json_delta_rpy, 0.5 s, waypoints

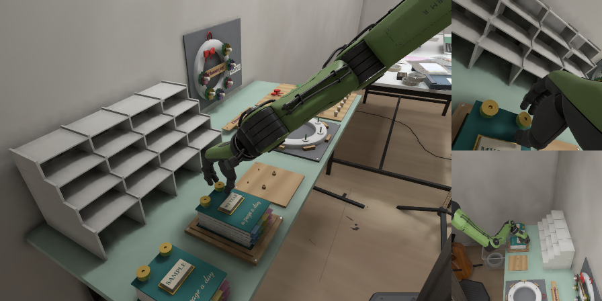R 372 -554 81, 0 -9 -100, 0 -100 9, 33, tips 14 23 124, 24 71 126, 6 71 125, -10 40 66. Base. Camera 719 -131 518, -56 -64 -53, -73 68 -5

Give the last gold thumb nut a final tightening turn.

{"arm": {"position": {"x": -0.3, "y": -0.3, "z": 0.6}, "rotation": {"roll": 0.0, "pitch": 0.0, "yaw": -0.1}, "grip": 0.22, "thumb": {"thumb_x": 0.5, "thumb_y": 5.6, "thumb_z": 0.0}, "index": {"index_x": 0.0, "index_y": -8.2, "index_z": -0.7}, "middle": {"middle_x": 0.0, "middle_y": -8.5, "middle_z": 0.1}, "ring": {"ring_x": 0.0, "ring_y": 0.3, "ring_z": 0.2}}}
